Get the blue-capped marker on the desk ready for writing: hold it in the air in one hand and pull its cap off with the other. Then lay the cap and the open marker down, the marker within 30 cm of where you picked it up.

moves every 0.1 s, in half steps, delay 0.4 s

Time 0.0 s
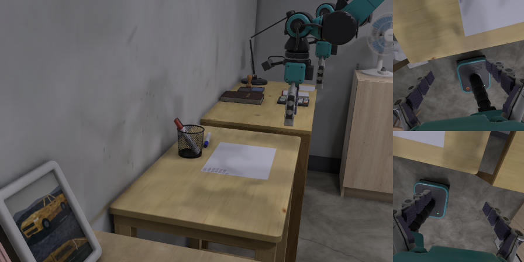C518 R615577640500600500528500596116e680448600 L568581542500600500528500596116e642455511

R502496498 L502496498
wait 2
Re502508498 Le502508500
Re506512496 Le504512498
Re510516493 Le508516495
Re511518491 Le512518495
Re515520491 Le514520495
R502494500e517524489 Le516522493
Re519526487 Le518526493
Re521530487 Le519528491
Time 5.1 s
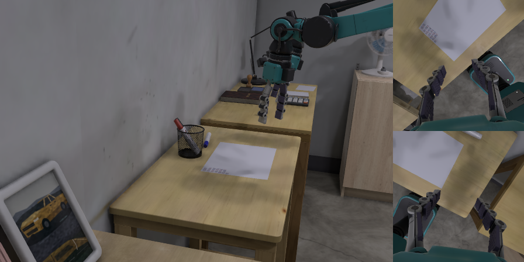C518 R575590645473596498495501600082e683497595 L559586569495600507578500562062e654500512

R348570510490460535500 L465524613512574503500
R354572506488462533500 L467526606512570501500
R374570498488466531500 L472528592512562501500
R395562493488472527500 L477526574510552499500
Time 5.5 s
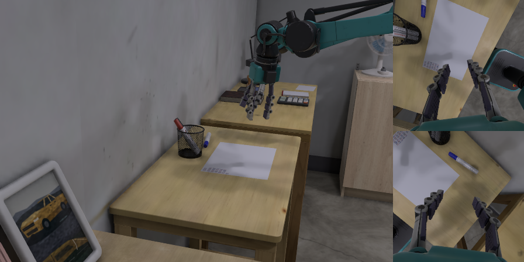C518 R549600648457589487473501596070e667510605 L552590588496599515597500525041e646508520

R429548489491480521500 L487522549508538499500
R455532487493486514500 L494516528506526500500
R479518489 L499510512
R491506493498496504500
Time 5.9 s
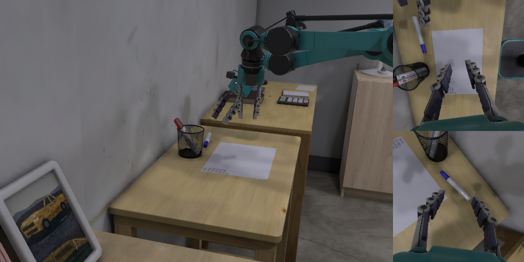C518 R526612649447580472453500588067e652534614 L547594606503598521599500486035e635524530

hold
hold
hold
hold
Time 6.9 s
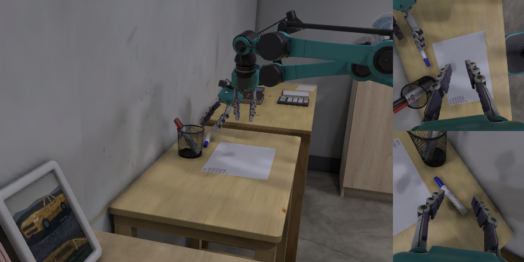C518 R518619647444574464446500584068e646553618 L545598611507597523596500472035e630536535

R502496498
hold
hold
R502506498
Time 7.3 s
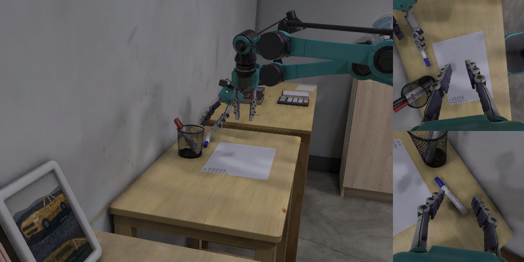C518 R518618647444574464446500584067e646552618 L545597611507597523596500472035e630535535

R502518500
R502532500
R500540500
R500538500
R500530500
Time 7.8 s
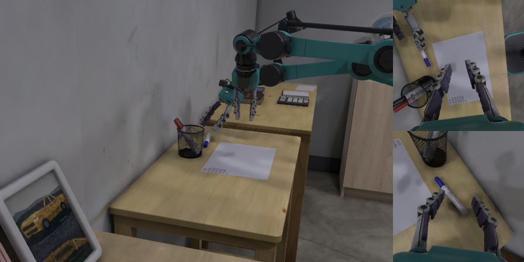C518 R518619647444574464446500584067e646552618 L546597611507597523596500472035e630535535

R502518500
R502510498
hold
hold
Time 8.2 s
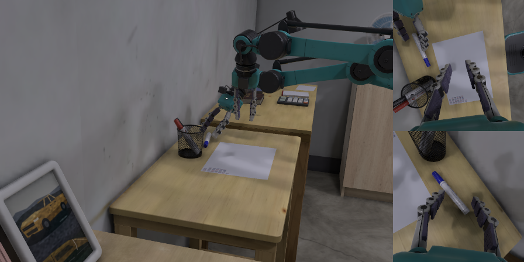C518 R518625648444574464446500584068e645556618 L546597611507597523596500472035e630535535

R502496498
R502496498500500500460
R502496498500500500460
R502496498500500500460
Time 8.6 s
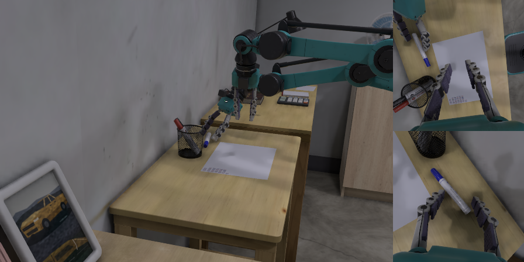C518 R518628648444574464446500584068e645558618 L546597611507597523596500472035e630535535

R502496498500500500460
R504496498500500500460
R502496498500500500474
hold
hold
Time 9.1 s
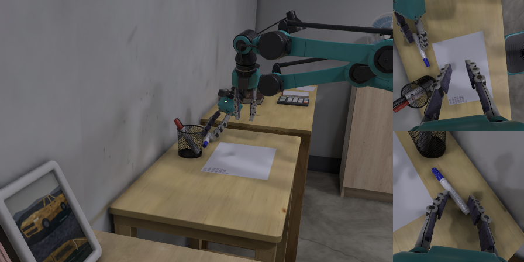C518 R518628648444574464446500584026e645558618 L546597611507597523596500472035e630535535

hold
R502496498
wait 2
R512496499506500496500
R522494501509500487500
R534494504517500479500
R545494507520502471500
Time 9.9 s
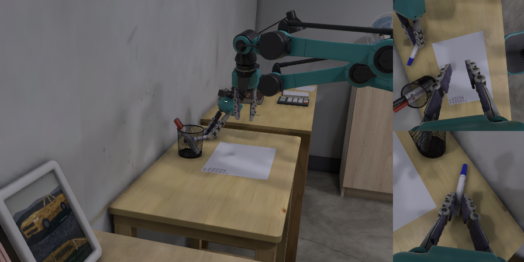C518 R518628648444574464446500584016e645558618 L546597611507597523596500472035e630535535

R551496509524500466500
R557496508524500462500
R557498510525500460500
R559498510525500460500
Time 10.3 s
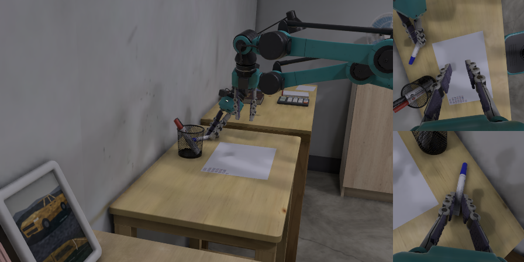C518 R521627648449580468446500584016e645553617 L546597611507597523596500472035e630535535

R557500510525500460500
R557496508524500464500
R551478507516498473500
R542458499509494485500
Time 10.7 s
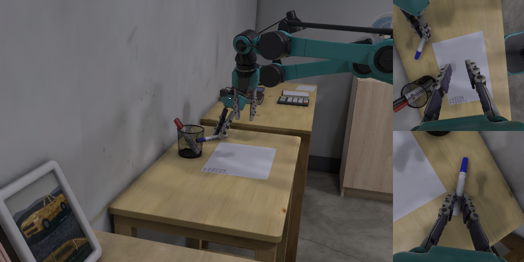C518 R529627650464590478446499584016e645550615 L546597611507597523596500472035e630535535

R533436488504482494500
R526428476502468498500
R522434468500458500500
R520442463500454500500
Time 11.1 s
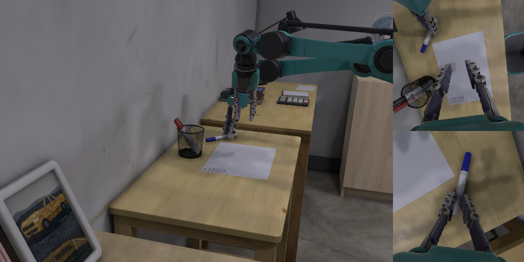C518 R538627652483598490446499584016e644548612 L546597611507597523596500472035e630535535

R521452459500452500500
R523460456500452500500
R525466454500452500500
R527470452500452500500
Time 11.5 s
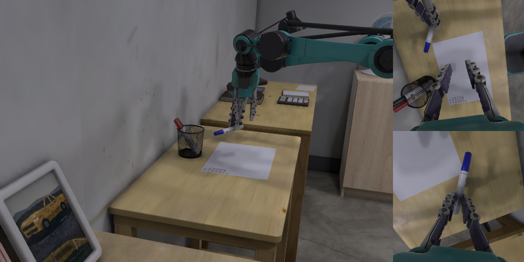C518 R542617649487599489435499576016e647539610 L546597611507597523596500472035e630535535

R529474448500454500500
R531476448500458500500
R527480454500466500500
R524484464500476498500
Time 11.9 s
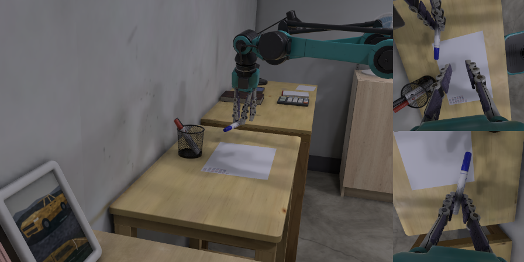C518 R546610642490599486415499553016e650531606 L546597611507597523596500472035e630535535

R515490477
hold
hold
hold
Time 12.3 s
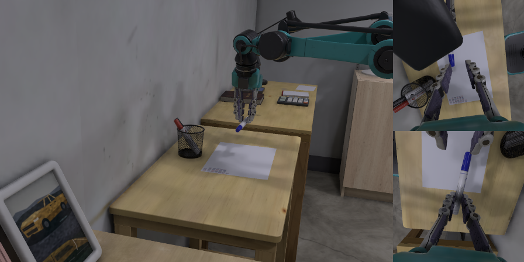C518 R550607635493599484406499534016e652526604 L546597611507597523596500472035e630535535

hold
L502516502504500500500
L502536506508502499500
L501550508508502497500
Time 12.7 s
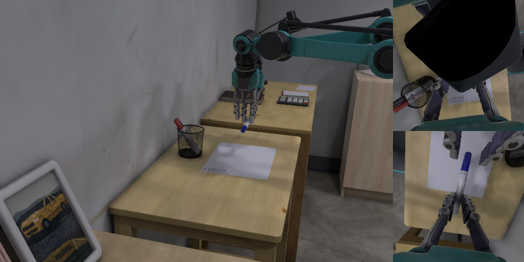C518 R552606632495599484404500528016e653524602 L546597611507597523596500472035e630535535

L502550506508502497500
L502538504
L502522502
L502508500
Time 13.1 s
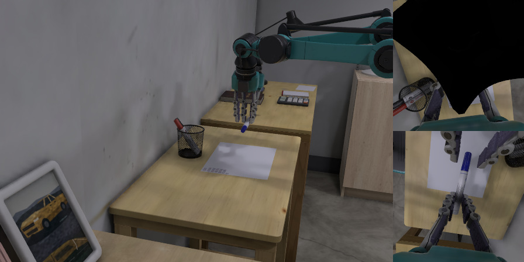C518 R552606632495599484404500529016e653524602 L546602612507596526596500471035e630535534

hold
hold
L502496498500500500465
L502496498
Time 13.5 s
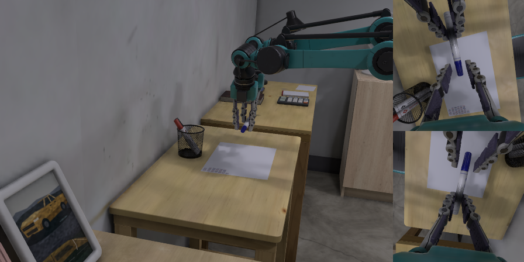C518 R552606632495599484404500529016e653524602 L546607613508596528596500471035e629536534

hold
hold
hold
hold
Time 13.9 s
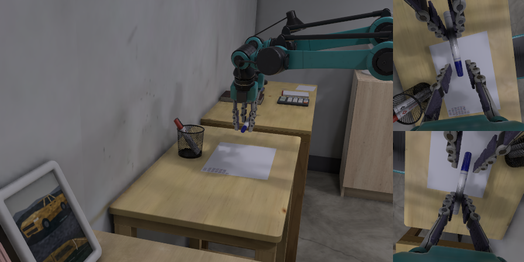C518 R552606632495599484404500529016e653524602 L546608613508596528596500471034e629537535

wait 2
L499496492
L497498484
L492498470
L489498457
L484498441
L484498441
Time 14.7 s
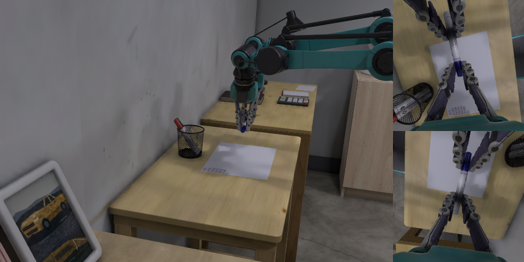C518 R552606632495599484404500529016e653524602 L546607613509596528596500471015e629536534

L486500447
L489500459
L494498472
hold
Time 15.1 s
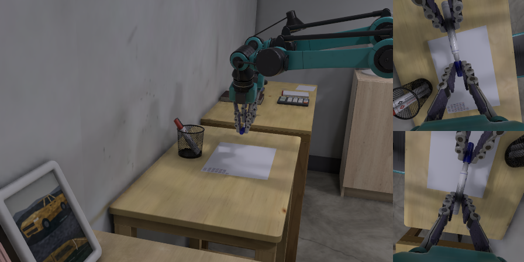C518 R552606632495599484404500529016e653524602 L544608606508596528596500471015e629533531

hold
hold
hold
R505498508500504502500 L499498490
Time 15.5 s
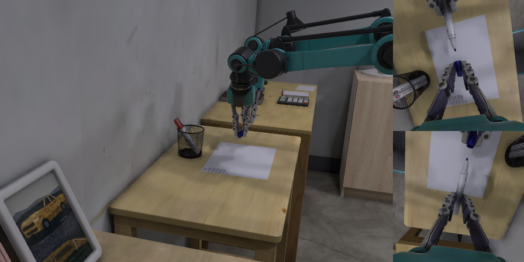C518 R552606632495599484404500529016e653524602 L542608600508596528596500471015e628531529

R505500518500508502500 L496498476
R508504534498518502500 L489500453
R511506543498528500500 L481504431
R513510551498536500500 L474508406
R514512553498542500500 L471512392
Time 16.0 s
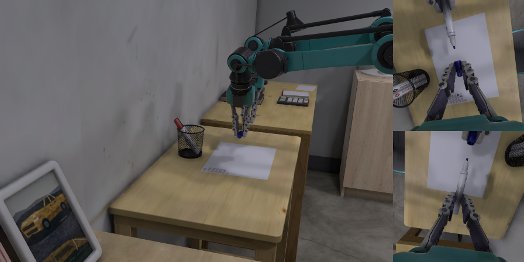C518 R552606633495599484404500529016e653524603 L541608599508596528596500471015e628531528

R514516553498544502500 L468514380500498500500
R511518551498546502500 L466518378
R511522549498546502500 L466526380
R511526547498548502500 L468532382
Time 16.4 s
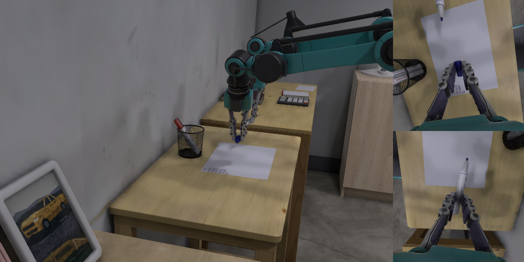C518 R553608640492598484410500544016e654525605 L538610588508596528596500471015e628529524

R511536547498548502500 L471544388
R511546547498544502500 L473552398
R511554541498534502500 L479554421
R508558532500520502500 L486552447
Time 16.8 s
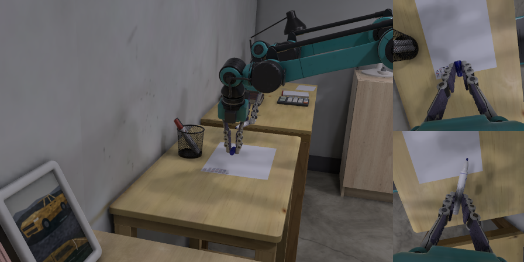C518 R555612649487598485424500565016e655525609 L533613569508596528596500471015e625527516

R505550520 L494540470
R505538512500504500500 L497530486
R502522504 L500516494
R502512500 L500510496
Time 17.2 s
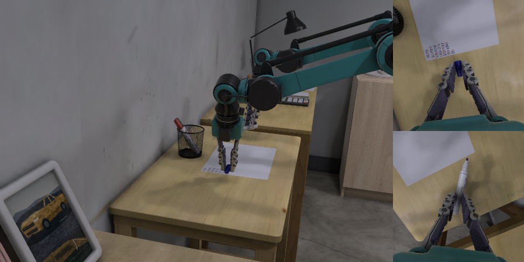C518 R556620656482598487441500581016e656526612 L528622553508595529596500472015e622529509

R502504498 L502504498
hold
hold
hold
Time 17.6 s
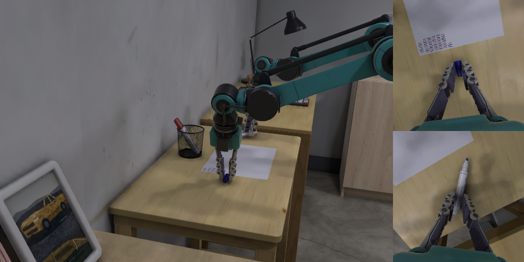C518 R557627658482598488444500583016e655530614 L527627551508596528596500471015e620532508

R502498498500500500519 L502500498500500500520
hold
hold
hold
hold
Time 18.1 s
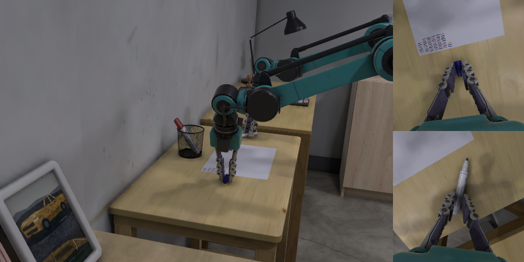C518 R557627658481598488444500583016e655530614 L527627551508596528596500471015e620532508

hold
R502490500 L500492498
R504480502 L500482496
R508456503 L497458488
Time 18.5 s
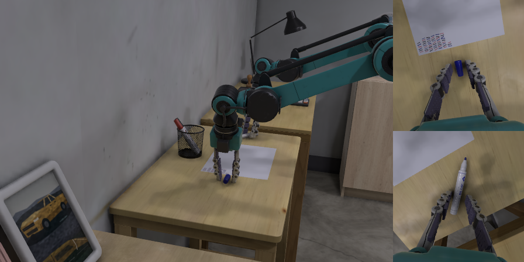C518 R557627658481598488444500583035e655530614 L527628551508596528596500471035e620532508

R514428507 L497430480
R519404511 L494406472
R523390513 L494392466
R521396511 L494398468
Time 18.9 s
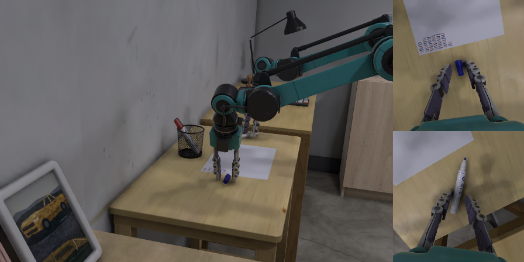C518 R557626658482598488444500583035e655530614 L527627550508596528596500471035e620532508

R517418509 L496420476
R510446505 L497448486
L499472492
hold
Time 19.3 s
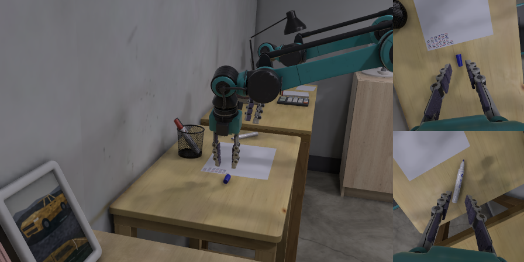C518 R560609660482598488444500583035e660522613 L526610545508596528596500471035e623526505

hold
hold
hold
hold
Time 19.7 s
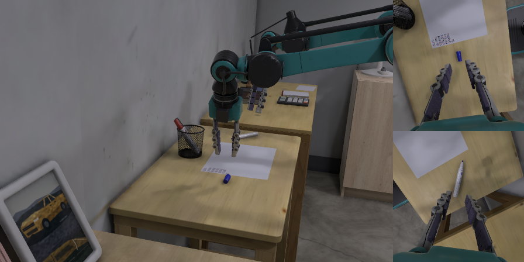C518 R562603661482598488444500583035e662520612 L525604544508596528596500471035e624524504

hold
hold
hold
hold
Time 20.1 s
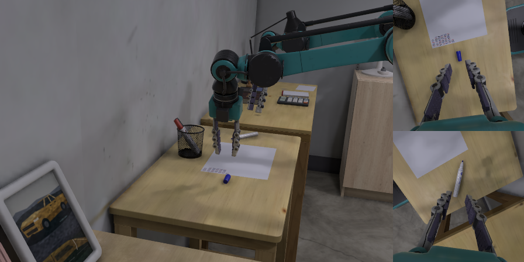C518 R562603661482598488444500583035e662520612 L525604544508596528596500471035e624524504

hold
hold
hold
hold
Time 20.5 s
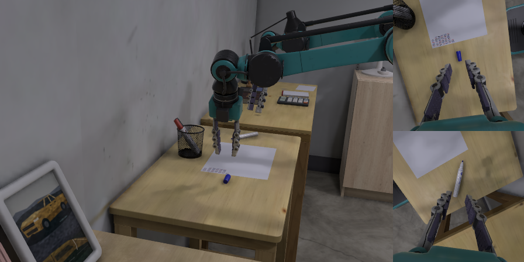C518 R562603661482598488444500583035e662520612 L525604544508596528596500471035e624524504

done
